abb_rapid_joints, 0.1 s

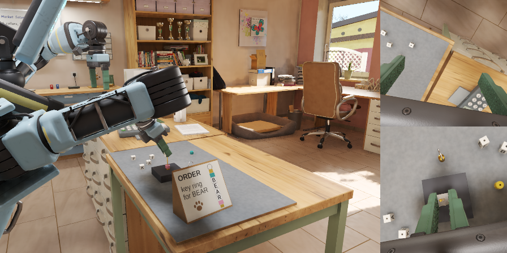R joints 143 33 -109 117 74 -78 -84, 533 -142 100, 49 -10 -87, -17 -99 1, 15. L joints 161 38 -98 95 -56 104 -121, 458 196 307, 0 0 -100, 0 100 0, 110. Torso joints 370. Base. Camera -3 -913 425, 62 74 -25, 77 -64 -1
T_ROB_R: MoveAbsJ [142.6,33.3,-109.2,117.3,73.7,-78.0,-84.3], vmax, fine, tool0;
T_ROB_R: g_MoveTo 15.4;
T_ROB_L: MoveAbsJ [160.8,38.1,-98.2,94.8,-56.1,104.5,-121.3], vmax, fine, tool0;
T_ROB_L: g_MoveTo 110.0;
Set_torso [370.1];
Set_base [0.0,0.0,0.0];

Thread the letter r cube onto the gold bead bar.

T_ROB_R: MoveAbsJ [140.1,33.0,-110.5,117.8,70.2,-77.0,-82.4], vmax, fine, tool0;
T_ROB_R: g_MoveTo 9.6;
Set_base [-0.1,0.0,0.0];
